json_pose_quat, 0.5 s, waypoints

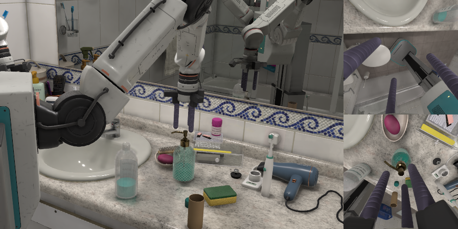R 454 -639 1065, 0 1 -100, 68 -73 0, 50. L 566 -95 1138, -22 -21 -95, -54 -79 30, 116. Camera -753 -169 1551, 89 -31 -33, -32 -95 4
{"right": {"position": [0.454, -0.639, 1.065], "rotation": [0.002, -0.930, -0.367, -0.002], "gripper": 0.050}, "left": {"position": [0.566, -0.095, 1.138], "rotation": [0.136, 0.942, -0.297, -0.076], "gripper": 0.116}}

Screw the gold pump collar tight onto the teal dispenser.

{"right": {"position": [0.455, -0.639, 1.065], "rotation": [0.004, -0.911, -0.413, -0.001]}}
